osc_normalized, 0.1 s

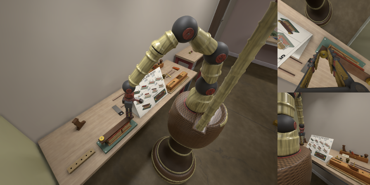R 445 279 130, 1 0 -100, -39 92 -1, 30. Base. Camera 104 758 914, 35 -63 -69, -86 -51 2

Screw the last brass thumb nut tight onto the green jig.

[-0.002, -0.001, 0.000, -0.002, 0.005, -0.330, 0.67, 0.000, 0.000, 0.000]
